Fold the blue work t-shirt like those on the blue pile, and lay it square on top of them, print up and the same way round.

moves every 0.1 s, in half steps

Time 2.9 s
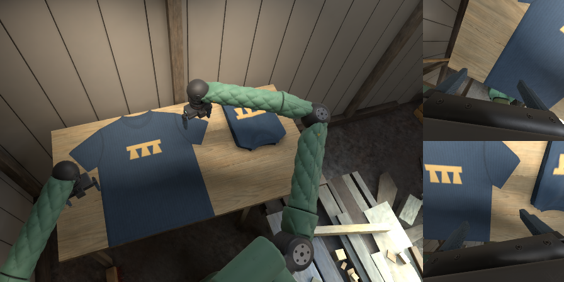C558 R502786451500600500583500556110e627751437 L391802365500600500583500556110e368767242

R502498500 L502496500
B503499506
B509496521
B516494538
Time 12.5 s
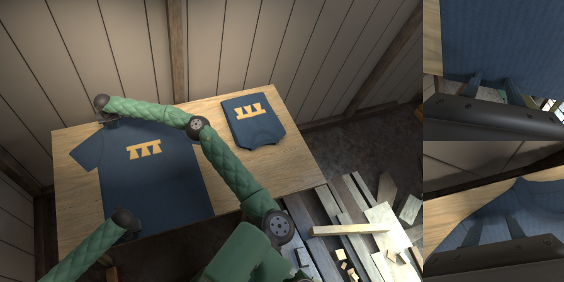C558 R387856486500600500595500530050e506788443 L433856341500600500595500531050e367782236

hold
R502502500500500502495 L502502500500500500495
R502504500
R504504499500500500500
hold
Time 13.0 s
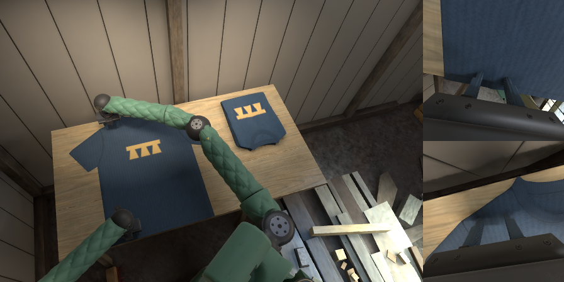C558 R387856486500600500595500530045e506788443 L433856341500600500595500531045e367783236

R502502500500500500496 L502502500500500500496
hold
hold
R504502499
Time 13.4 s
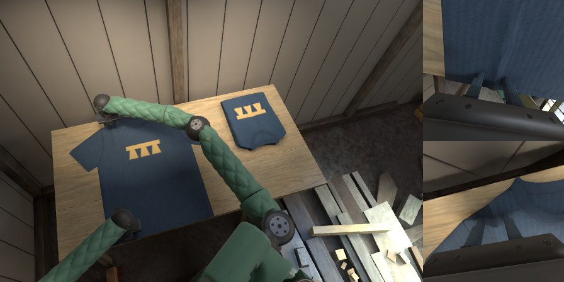C558 R386856486500600500595500530041e506788443 L433856341500600501595500531041e367783236

R504502499500500500496 L502502501498500500496
hold
hold
R504504499
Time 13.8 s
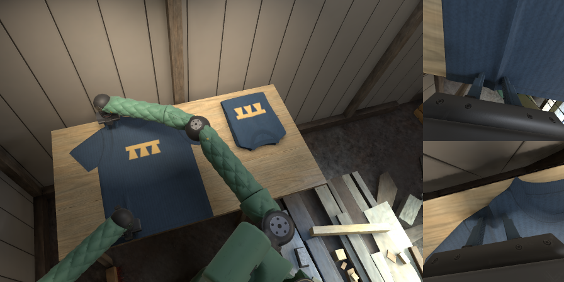C558 R386856486500600500595500530037e506788443 L433856341500600500595500531037e367783236

R504502499500500502495 L504500499500500500495
hold
R504504499500500500500 L502502500
hold
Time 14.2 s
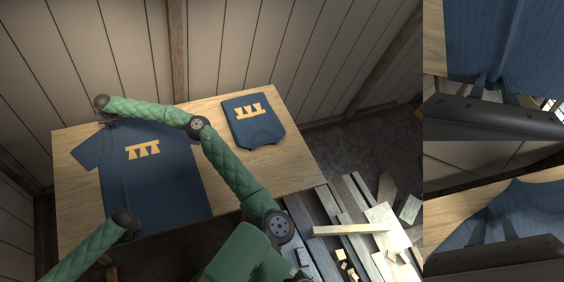C558 R386856486500600500595500530032e507788443 L433856341500600500595500531033e367783236

R504502499500500500496 L502502500500500500496
hold
hold
hold
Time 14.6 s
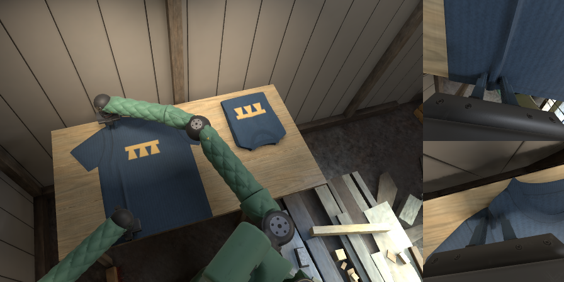C558 R386856486500600500595500530029e506788443 L433856341500600500595500531029e367783236

R504504499500500500496 L502502500500500500496
hold
R504502499
hold
R502504500500500500495 L504502499500500500495
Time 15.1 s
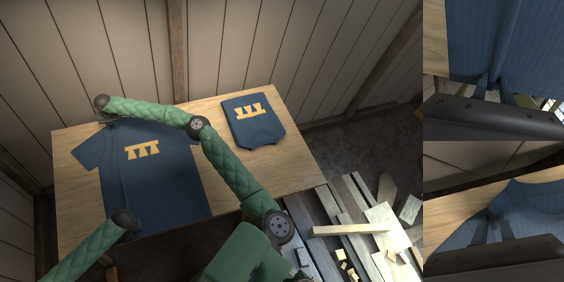C558 R386856486500600500595500530025e506788443 L433856341500600500595500530025e367783236

hold
R504502499
hold
R504502499500500500496 L502502501498500500496
